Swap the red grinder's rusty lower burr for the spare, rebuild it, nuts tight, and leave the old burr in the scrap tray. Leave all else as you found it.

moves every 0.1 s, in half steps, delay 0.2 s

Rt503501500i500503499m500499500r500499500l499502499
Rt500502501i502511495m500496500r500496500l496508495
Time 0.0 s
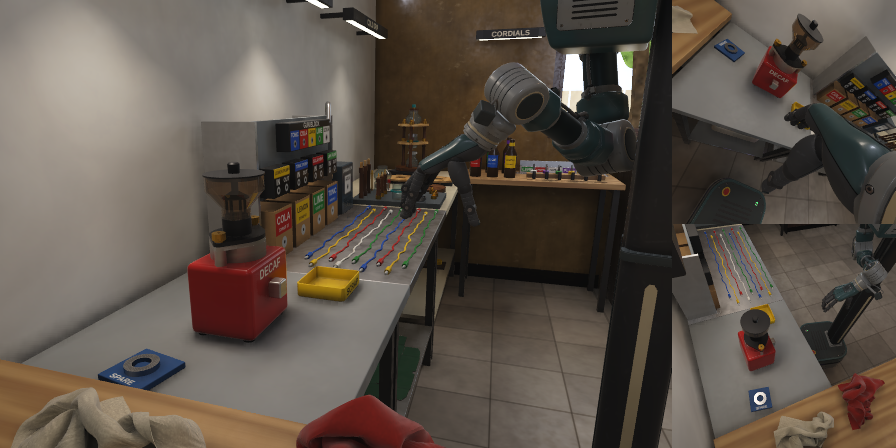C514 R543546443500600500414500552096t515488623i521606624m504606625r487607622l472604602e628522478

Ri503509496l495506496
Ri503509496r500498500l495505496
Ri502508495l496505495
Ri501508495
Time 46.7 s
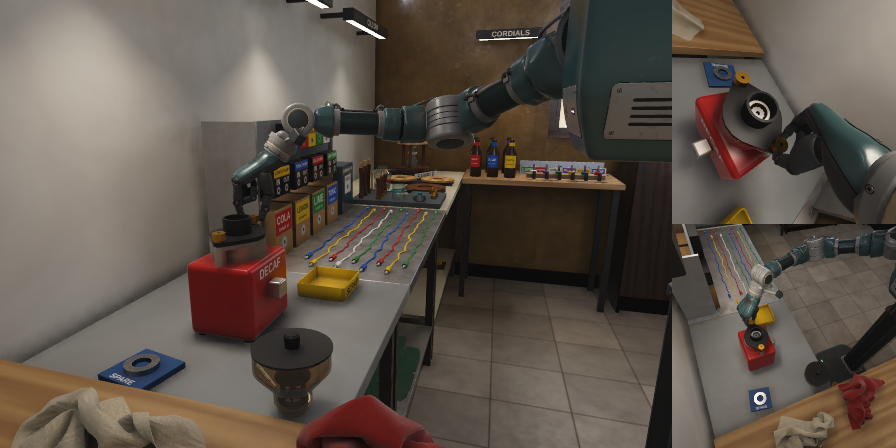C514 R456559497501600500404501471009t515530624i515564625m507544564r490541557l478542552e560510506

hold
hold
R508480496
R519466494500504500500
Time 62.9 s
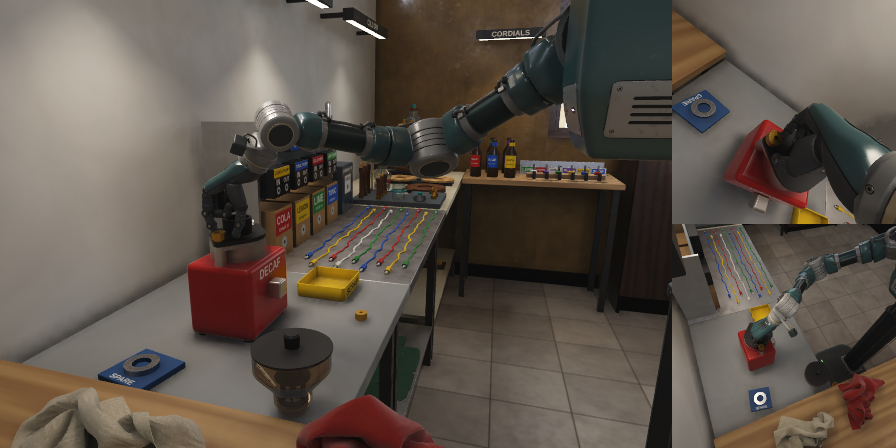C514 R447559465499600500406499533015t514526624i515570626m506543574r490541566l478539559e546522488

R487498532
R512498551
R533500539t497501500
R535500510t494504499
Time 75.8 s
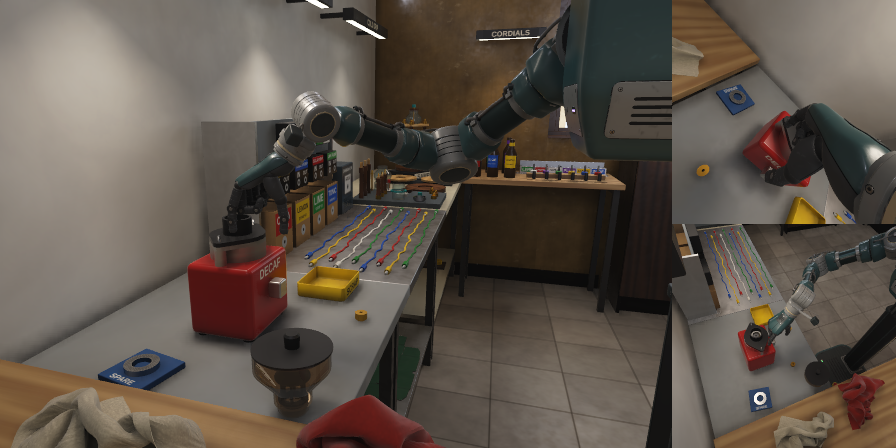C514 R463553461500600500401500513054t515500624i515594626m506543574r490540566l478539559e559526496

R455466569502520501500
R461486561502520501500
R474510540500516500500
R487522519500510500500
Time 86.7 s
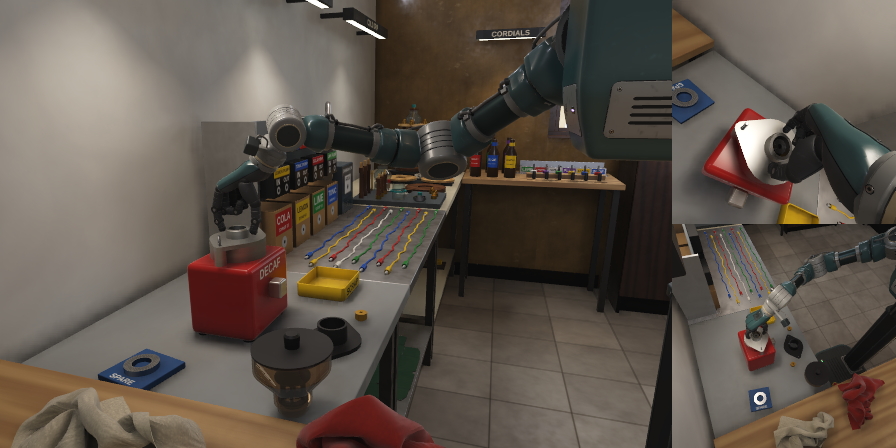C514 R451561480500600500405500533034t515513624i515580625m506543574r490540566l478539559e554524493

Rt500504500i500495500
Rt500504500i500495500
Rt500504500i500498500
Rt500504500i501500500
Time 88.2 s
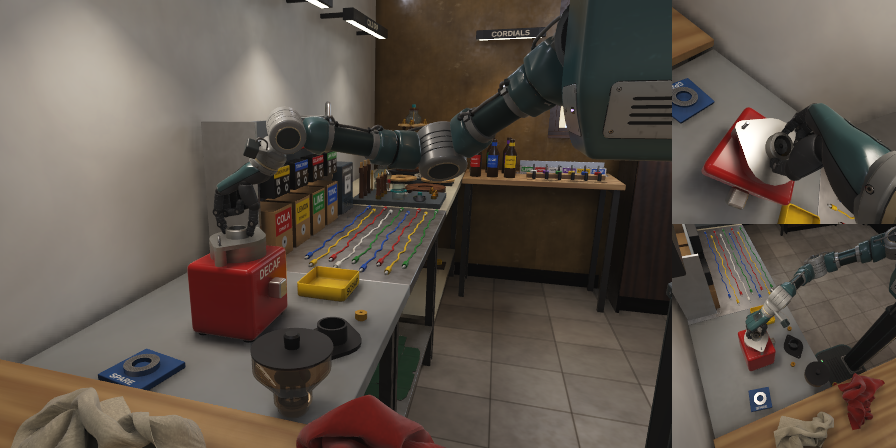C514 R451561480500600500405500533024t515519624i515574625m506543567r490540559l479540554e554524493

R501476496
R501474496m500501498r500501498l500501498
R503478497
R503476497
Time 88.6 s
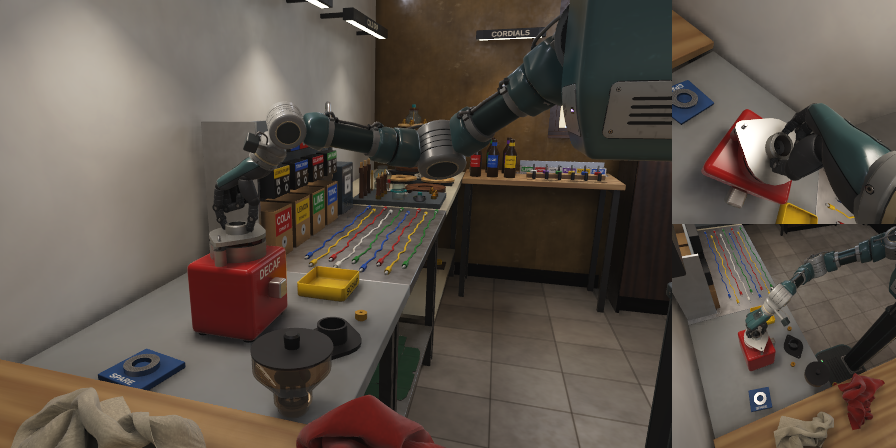C514 R451558480500600500405500533024t515519624i515574625m506544564r490541557l478541552e553523494

R501474496m500501499r499502499
R502464494
R503454486
R503450459e480482497
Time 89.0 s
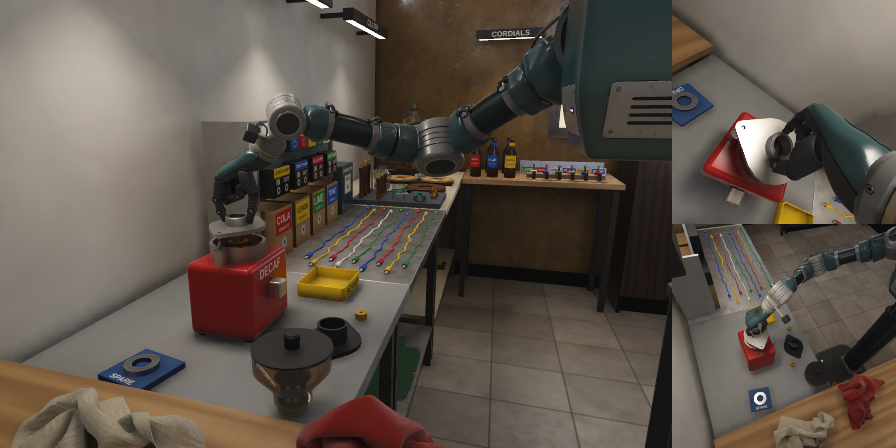C514 R451553480500600500405500533025t515519624i515573625m506545563r490543555l478542551e552521495

R505448430
R505448409
R505452403
R507458399
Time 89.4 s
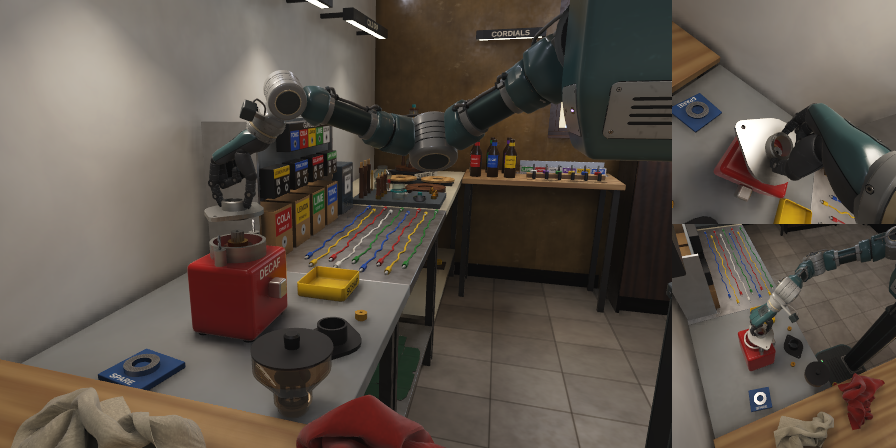C514 R451543468499600500405499533025t515519624i515573625m506545562r489543555l478542551e547519492

R506468401
R505496403
R505530409
R504564425e493528464
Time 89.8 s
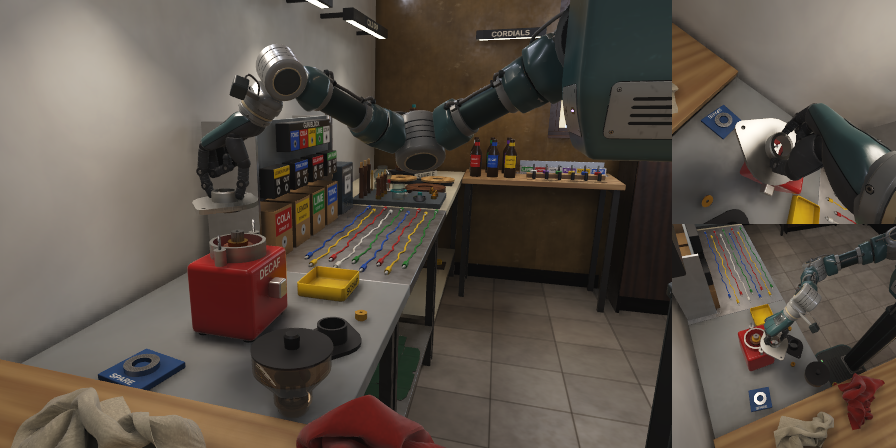C514 R452537450499600500406499533025t515519624i515573625m506545562r489543555l478542551e541518486

R502582444
R502596463
R501600471
R503602478
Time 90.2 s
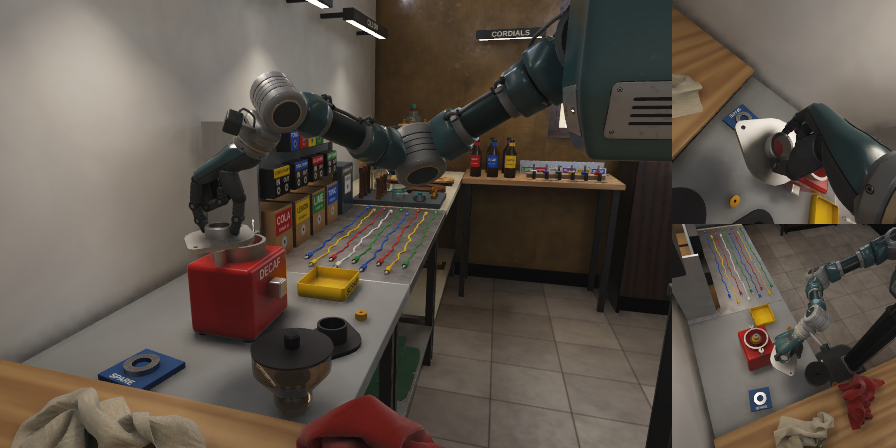C514 R452551436500600500405500533025t515519624i515573625m506545562r489543555l478542551e539524478

R502602482e517532480
R501600485e515528480
R501600490t502517496e514528477
R503600492e515528475
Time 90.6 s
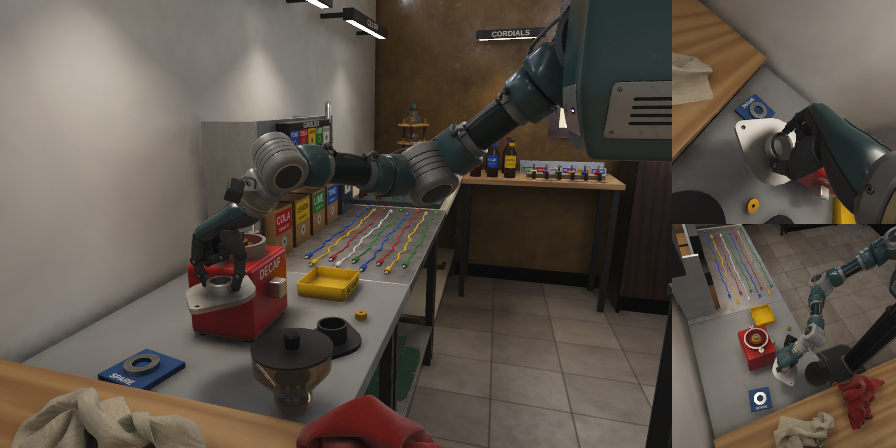C514 R452573432500600500405500533025t515519624i515573625m506545562r489543555l478542551e543532473

R501596496e511524474
R501582496e506518477
R501566496
R501544498
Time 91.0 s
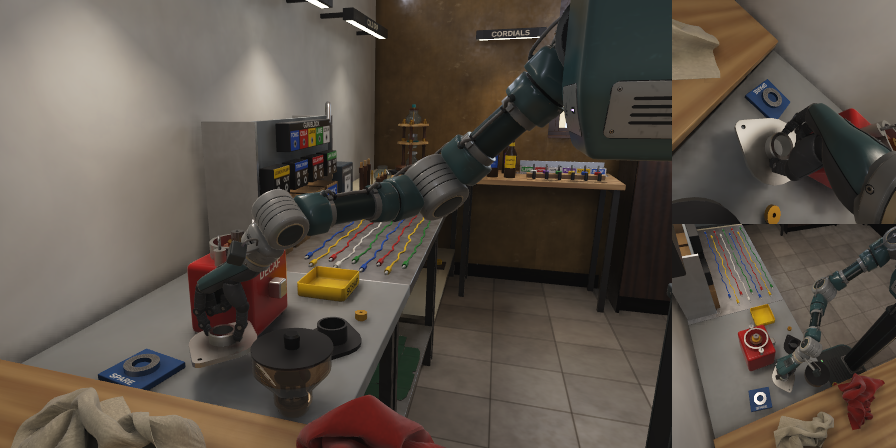C514 R453597431500600500405500532025t515519624i515573625m506545562r489543555l478542551e546539467

R501530498
R501514498
hold
hold
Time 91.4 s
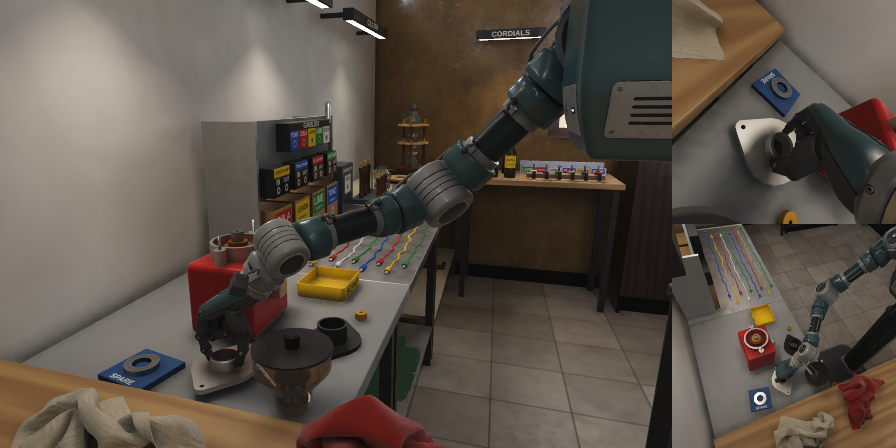C514 R452604431499600500405500532025t515519624i515573625m506545562r489543555l478542551e547541464

Rt501513498i501487498
Rt500504499i500495499
R501496498t500499500i500501500
R501492498t500499500
R501476498t500499500i500502500
R503456499t500498500i500502500
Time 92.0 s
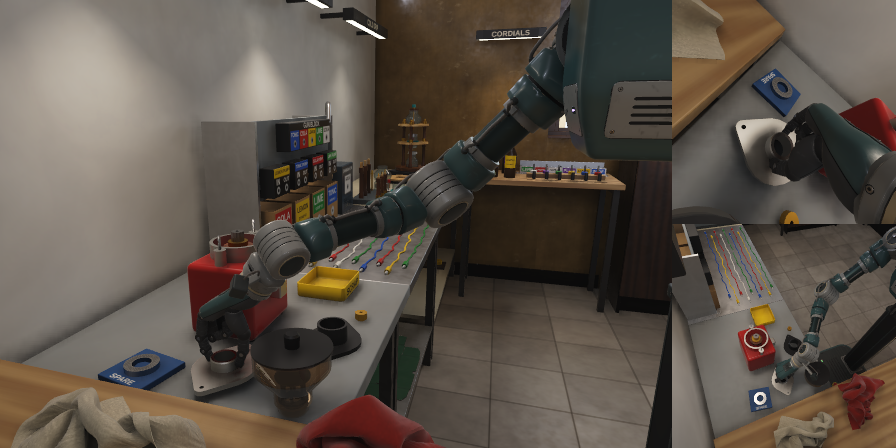C514 R452604431499600500405500532027t515518624i515574625m506545562r489543555l478542551e547541464

R502434501500504500500t500495500i500506500m500499502r500499501l500499501
R501418503501506498500m500499505e487480521
R501404504501508498500m500499506r500498506l501498505e482474521
R501396509500508500500m500500506r500499504l501499503e482472521
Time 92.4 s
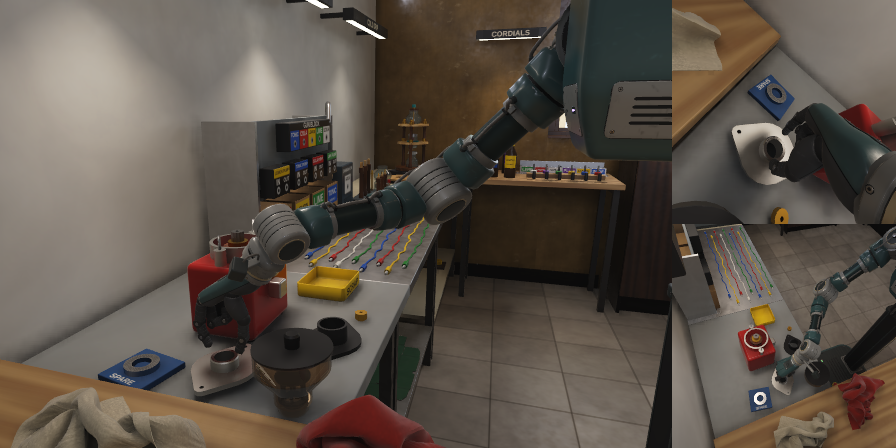C514 R452593431499600500406499534033t515514624i515579625m506545563r490543556l478541551e546538468

R503396516500510500500m500500506r500499507l501499506e483470520
R502398524500512500500m500500505e481468519
R500402536501516498500r500499505l501499504e481468519
R500408551501520498500m500500502r500500502l500500502e482468521
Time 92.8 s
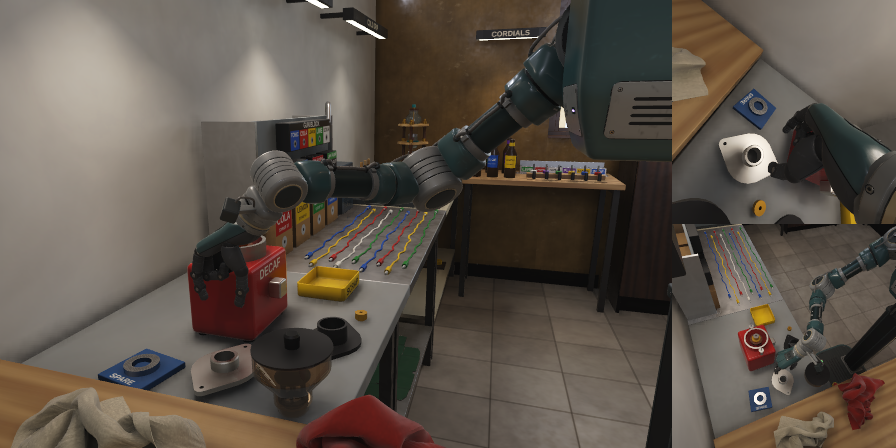C514 R452572434499600500408499540036t515512624i515581625m506544571r490541562l478540557e543532473

R499422565500524500500e488470523
R498440580500528500500r500500501e495474526
R498464592500532500500e501478528
R496480600500532500500
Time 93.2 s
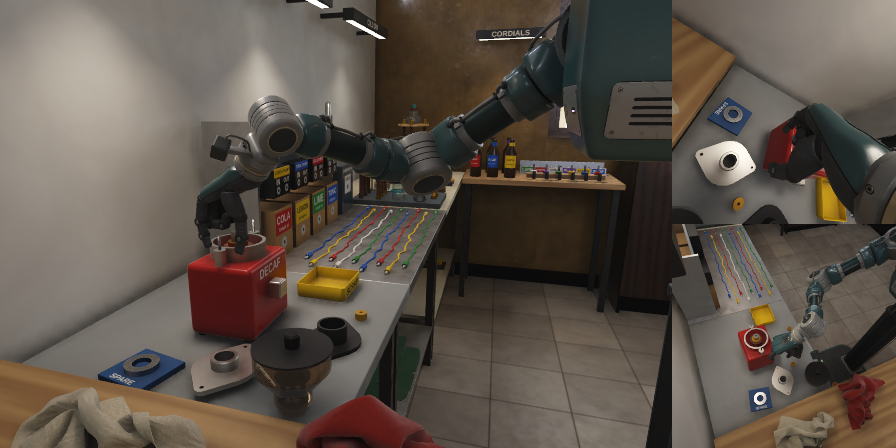C514 R452554446499600500416500554036t515512624i515581625m506544574r490541566l478539560e541526478

R497494602500534500500
R496500598500534500500
R499508584503534499500
R498512567503530499500
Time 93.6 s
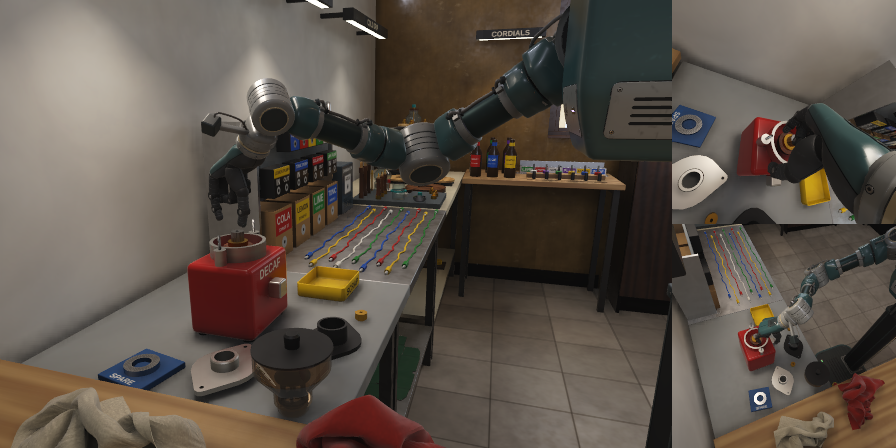C514 R451551465499600499429500570036t515512624i515581625m506544574r490540566l478539560e542524482

R499516540500522500500
R501516517499514502500
R501510503502508501500
hold
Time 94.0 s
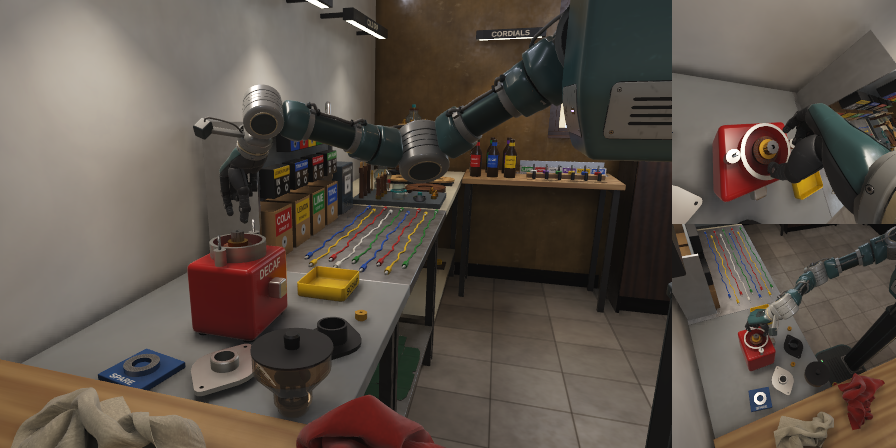C514 R451554480500600499446501584036t515512624i515581625m506544574r490540566l478539560e542523483

hold
hold
hold
hold
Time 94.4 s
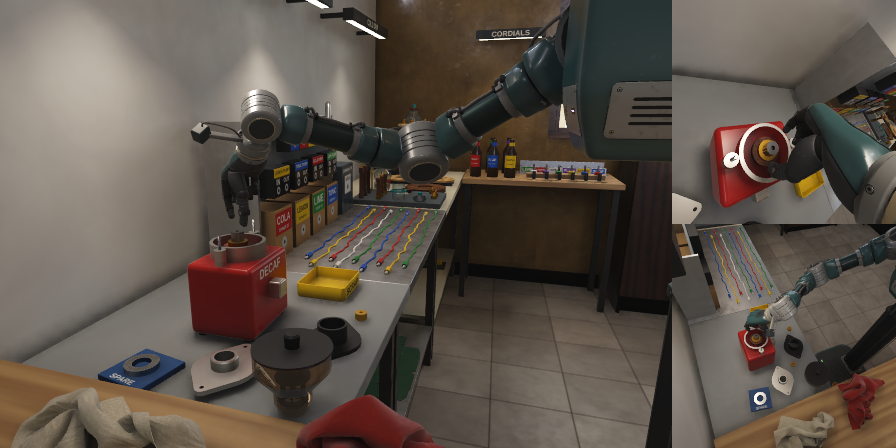C514 R451555481500600500449500586036t515512624i515581625m506544574r490540566l478539560e542523483

hold
R501518498t500505500i500495500
R500536500
R501540498t500505500i500495500
R501530498500500500500t500504500i500495500e503504499
R501518498t500504500i500495500
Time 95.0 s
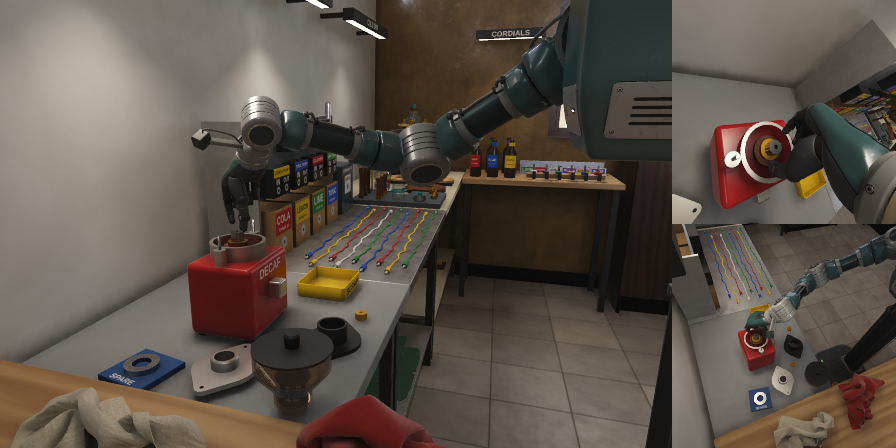C514 R451559481500600500448500586031t515515624i515578625m506544574r490540566l478539560e543525482

Ri500495500
Rt500504500i500495500
Rt500504500i500495500
Rt500504500i500495500
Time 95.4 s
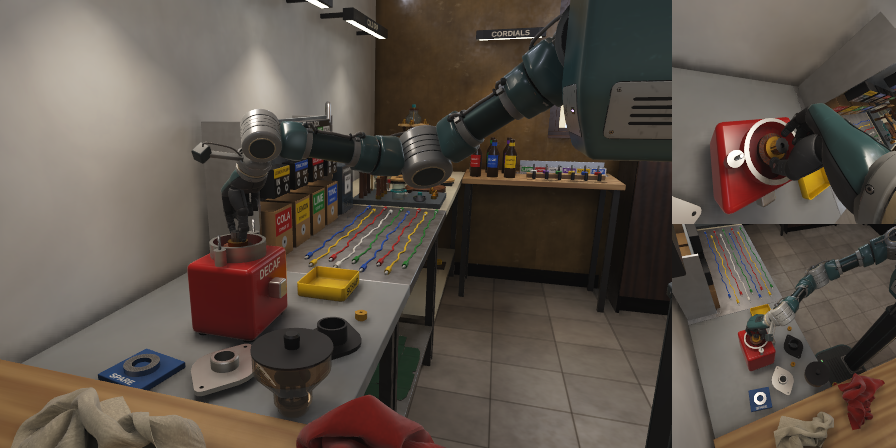C514 R450563481500600500448500586023t515520624i515572625m506544574r490540566l478539560e543525482

Rt500504500i500495500
Rt499504500i500495500
Rt499504500i500495500
Rt500504500i500499500
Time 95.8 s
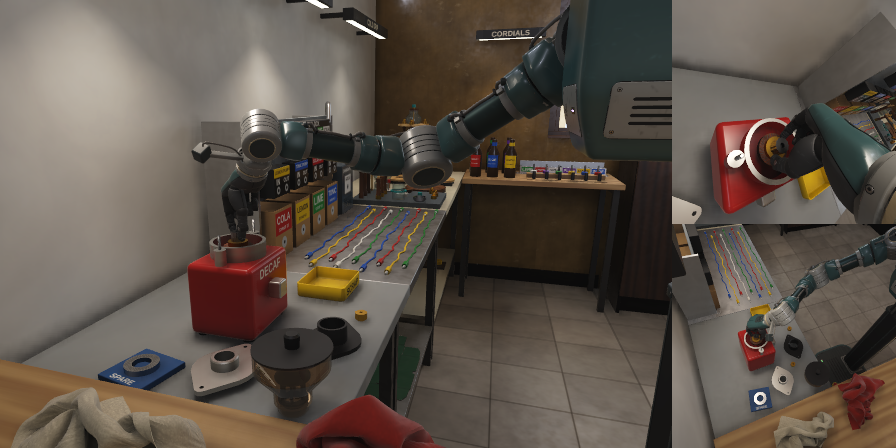C514 R450563481500600500448500586016t516524624i515567626m506544574r490540566l478539560e543525482

Rt500505500
Rt501504499i501494498
Rt501509497i502486496m500500498r500500497l501500498
Rt502515495i503481494m500500497
Rt502516495i503481494m500500497r500500497l501500497
Rm500500497r500500497
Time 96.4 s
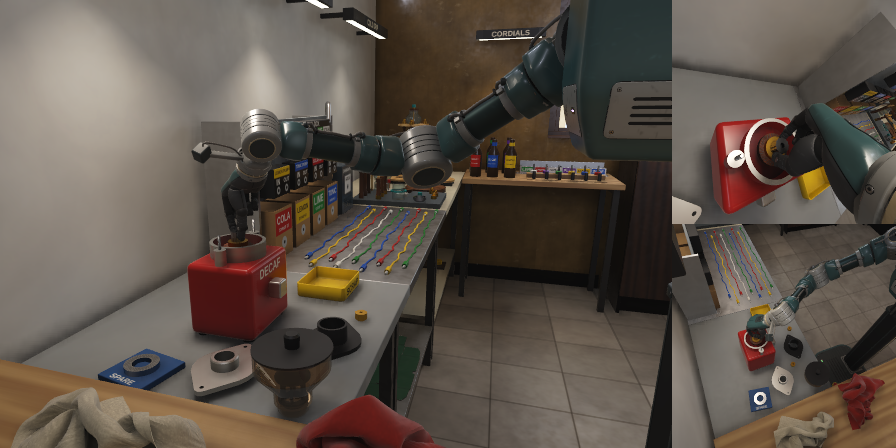C514 R450563481500600500448500586011t515528624i516563625m506544573r490540564l479539558e543525482

Rm500500497l501500498
Rm500500497r500500497l501501498
Rm500500497r500500497l500500498
R501498496500494500500
R501498496500462500500m500500497r500501497l500500498
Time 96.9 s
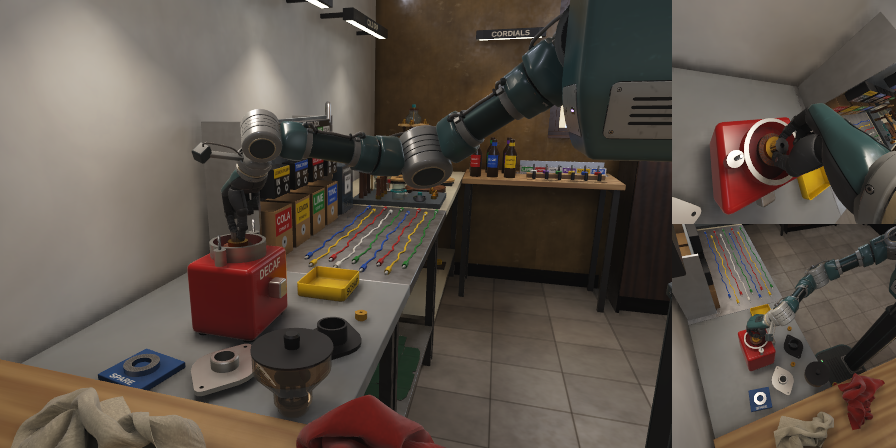C514 R450563481500600500448500586010t515529624i516563625m506544568r490540561l479540555e543526482

R501498496500426500500
R503498497499406502500m500500497r500501498l500501498
R501496496499410502500
R501496496499444502500e523484533
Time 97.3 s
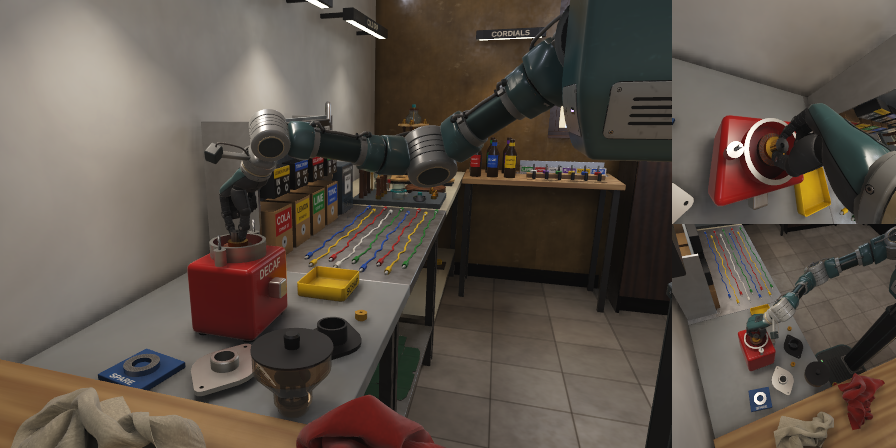C514 R450563481500600500422500562010t516529624i516563625m506544565r490541558l479540553e551525490

R501496496499478502500t500515496i502482494m500501499r500501499l500501499
hold
R501498496500500500500
Rt500512497i502487496
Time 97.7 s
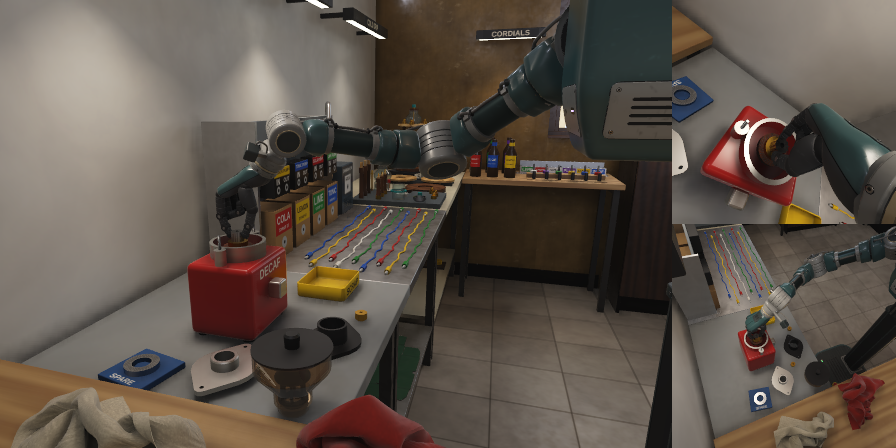C514 R450563481500600500405500533010t517529624i516563625m506545564r490541557l478541552e554523494

Rt500504499i501495499
Rt500499500i500501500
Rt500499500i500501500
Rt500498500i500502500
hold
R503498499
Ri500502500m500500502r500499502l500499501
Rm500497504r500500504l500498504
R501498498t499500500m500499504r500499503l500499503
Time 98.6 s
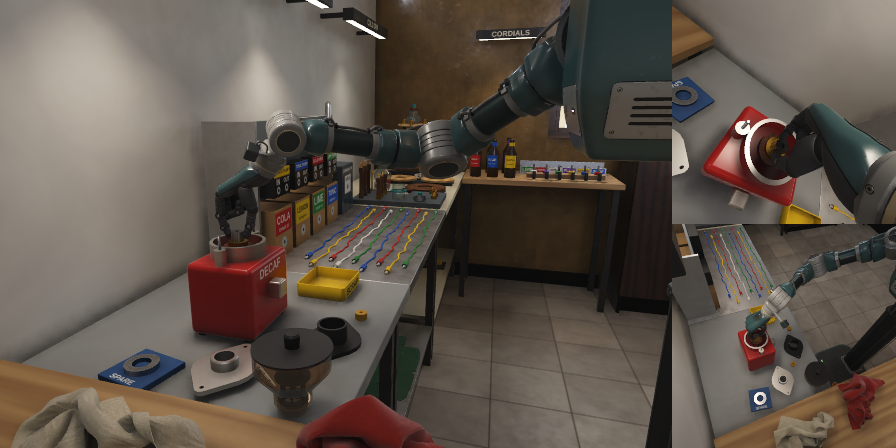C514 R450563481500600500405500532015t516526624i515566626m506545563r490542556l478541551e554523494

R502496501m500499507r500499506l501499505
R504496512
R511496523m500500505r500500504l501499504
R518498515r500500502l500500502
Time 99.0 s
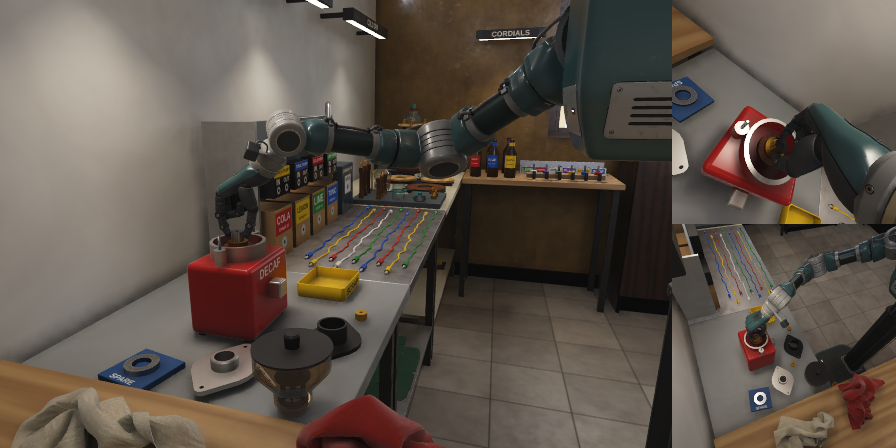C514 R451562481500600500405500532015t515526624i515568626m506543570r490540562l478540556e554523495

R518498496m500500502r500500502l500500502
R503500465m500500502
R486498449
R471498461
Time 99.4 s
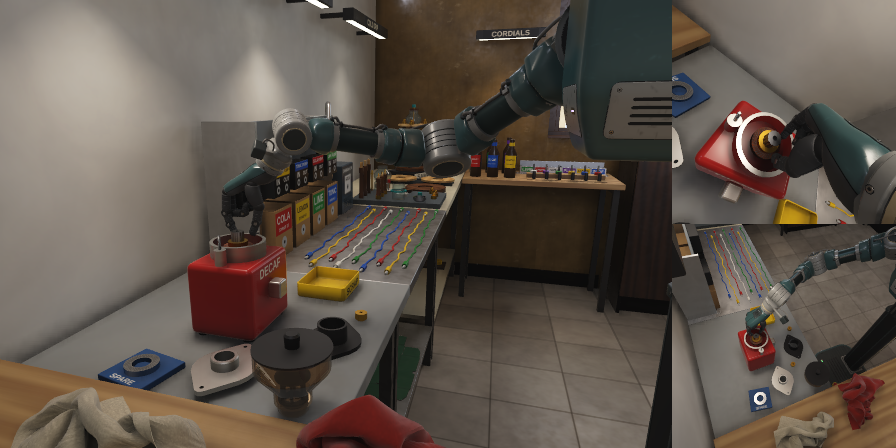C514 R454562483500600500405500533015t515526624i515568626m506543573r490540565l478539559e556524496

R468498489i501495499
R488498530
R512498551
R531498538
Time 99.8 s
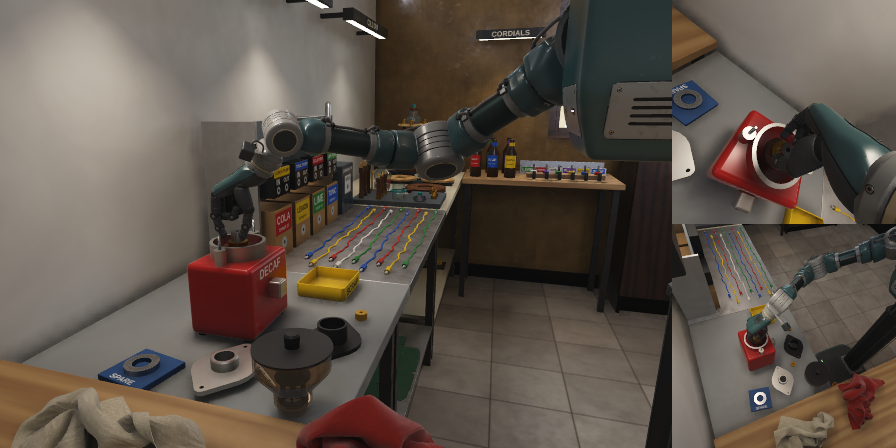C514 R448562478500600500405500532015t515526624i515568626m507543574r490540566l478539560e551523492

R533498507t495504499
R514500465t498502500
R491498444t500501500
R472498459i500499500
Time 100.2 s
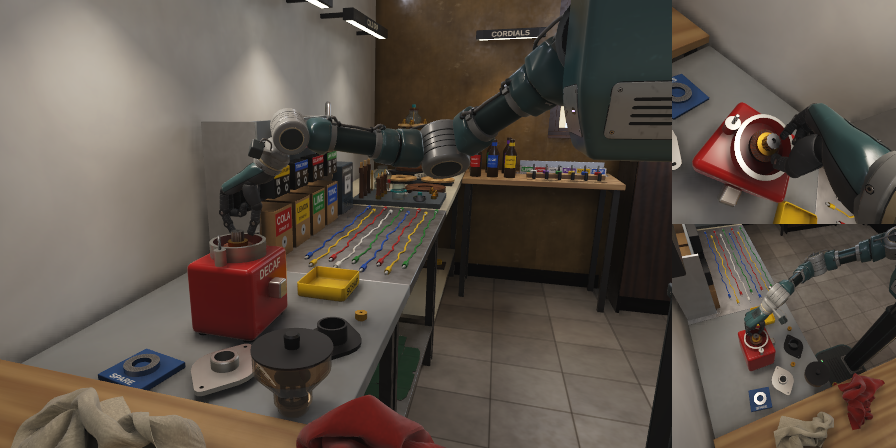C514 R453562484500600500406500533015t515526624i515567625m507543574r490540566l478539560e556524495

R468500489
R487498532e494484506
R512498551
R531496538t498500500
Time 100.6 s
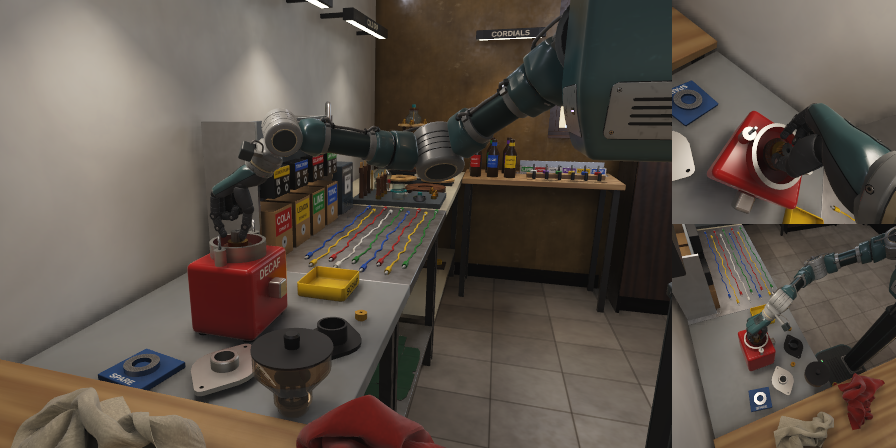C514 R448562478500600500405500532015t515526624i515568625m507543574r490540566l478539560e551524492

R535498508t494504499
R516500465
R491500444
R472498459t501500500
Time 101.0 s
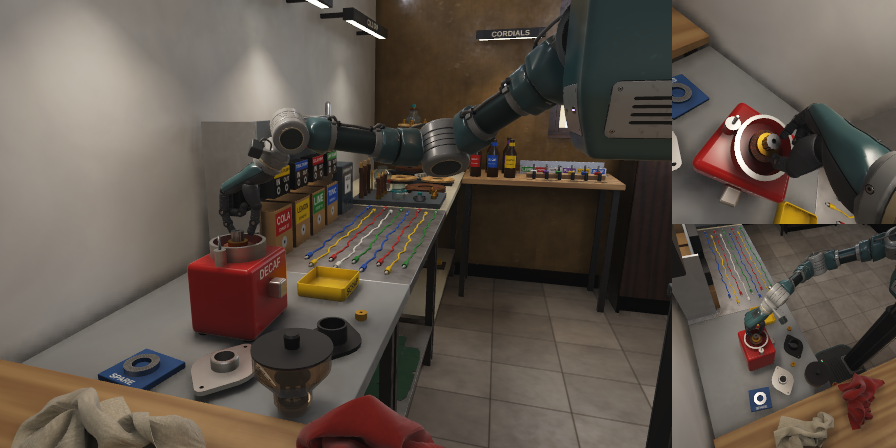C514 R453562484500600500406500533015t515525624i515568625m507543574r490540566l478539560e556523496

R468498489t501500500
R487496532
R512498551
R531498538
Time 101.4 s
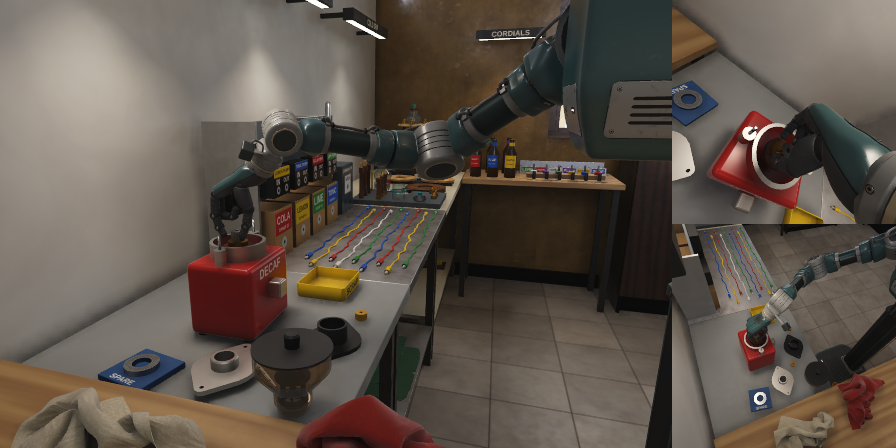C514 R448562478500600500405500532015t515526624i515568626m507543574r490540566l478539560e551523492

R535500508t494505500
R516500465
R491498444t500501500
R472498459
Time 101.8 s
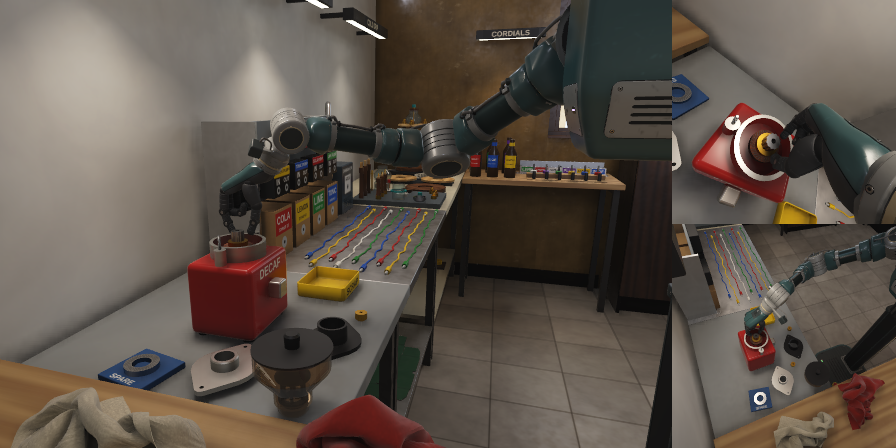C514 R453562484500600500406500533015t515526624i515568626m507543574r490540566l478539560e556524495

R468498489
R487496532e491484508
R512498551
R531498538t497500500
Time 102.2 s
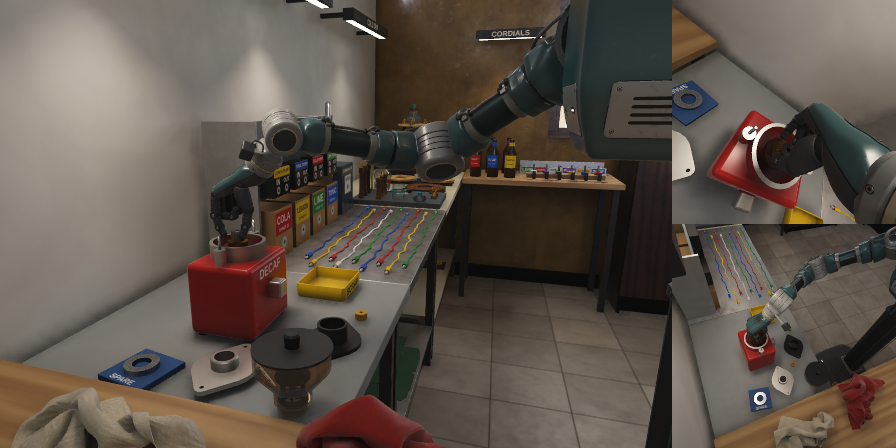C514 R448562478500600500405500533014t515526624i515568626m507543574r490540566l478539560e551524492

R535500508t494504499
R516500465
R491498444t500501500
R472498459
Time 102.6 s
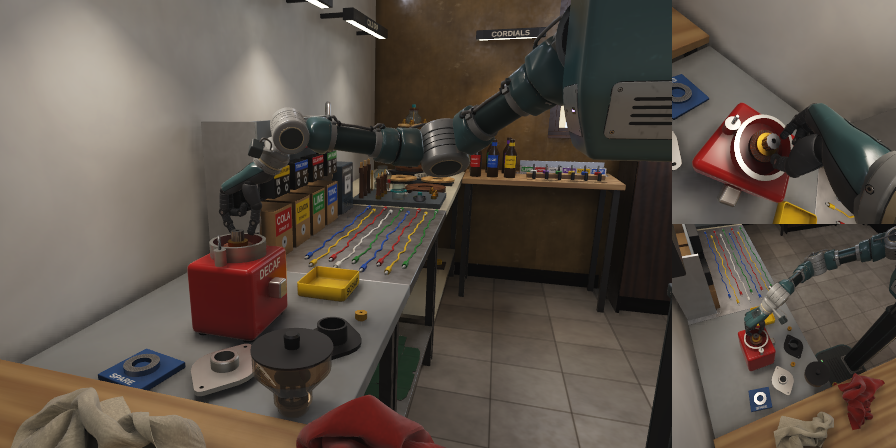C514 R453562484500600500405500533016t515525624i515568626m507543574r490540566l478539560e556523496

R468498489
R487498532
R512498551
R531498538
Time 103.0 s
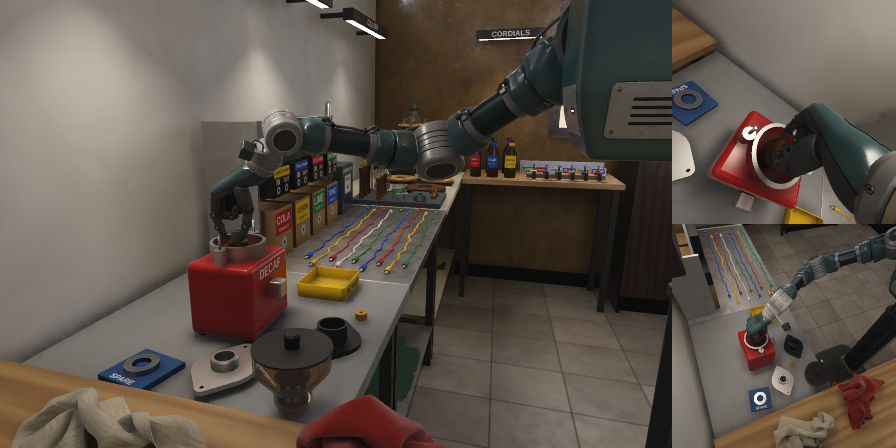C514 R448562478500600500405500532015t515526624i515568626m507543574r490540566l478539560e551523492

R535500508t494505499
R516500465
R491498444t500501500
R472498459t501500500
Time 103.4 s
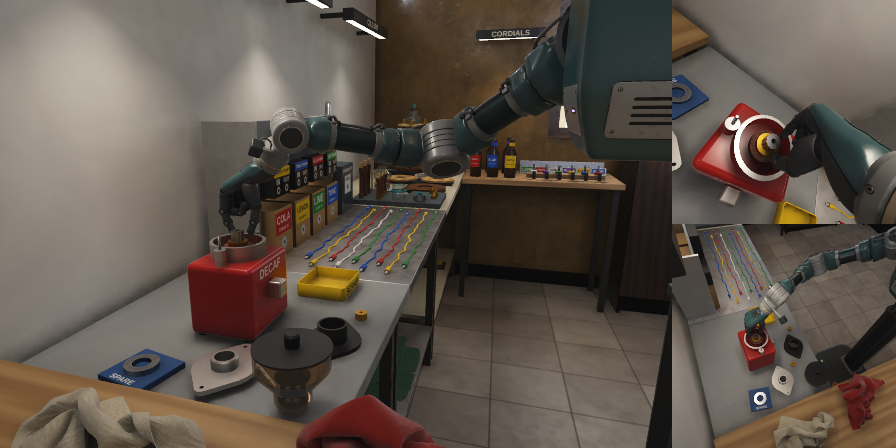C514 R453562484500600500405500533015t515526624i515568626m507543574r490540566l478539560e556524495

R468498489
R487496532e494484506
R512498551e517486525
R531498538
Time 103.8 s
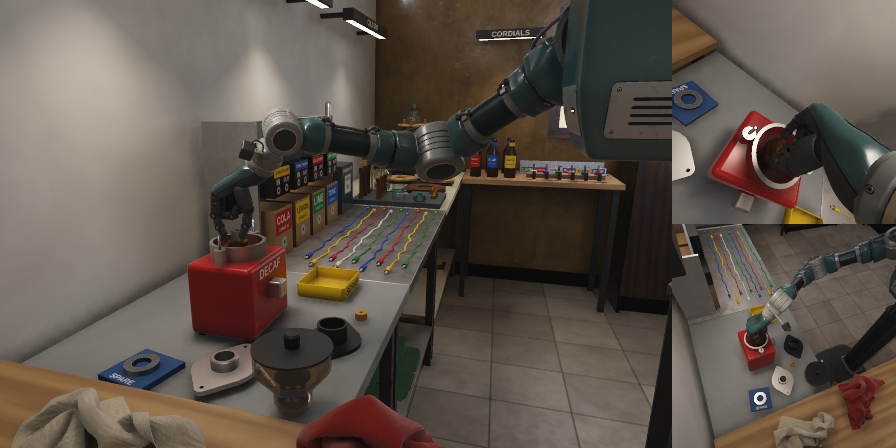C514 R448562478500600500405500532015t515526624i515568626m507543574r490540566l478539560e551523492

R535500508t494504499
R516500465
R491498444t500501500
R472498459
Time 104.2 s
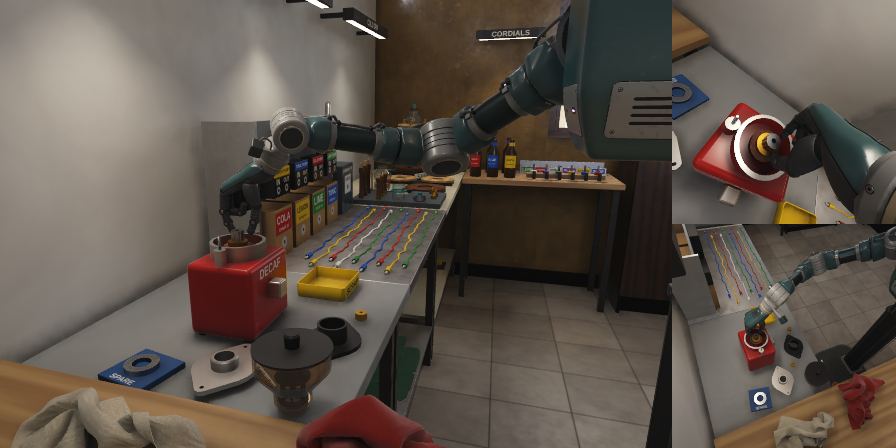C514 R453562484500600500406500533015t515526624i515568626m507543574r490540566l478539560e556523496

R468498489t501500500
R487498532
R512498551
R531498538
